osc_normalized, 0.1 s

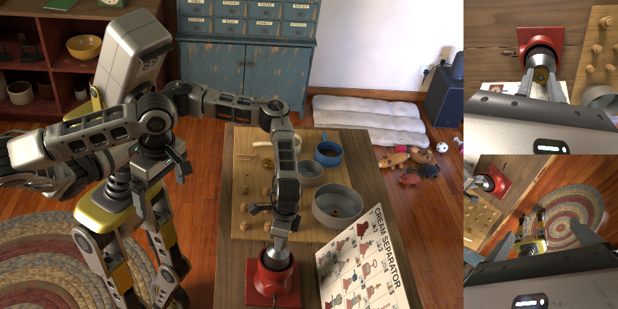R 354 -192 1330, 0 0 -100, 0 -100 0, 110. L 509 102 988, 0 0 -100, -32 95 0, 28. Base. Camera 840 -676 2036, -41 63 -66, 82 57 4

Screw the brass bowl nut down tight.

[0.000, 0.000, 0.000, 0.000, 0.000, 0.000, -1.00, 0.000, 0.000, 0.000, 0.000, 0.000, -0.039, 0.66, 0.000, 0.000, 0.000]
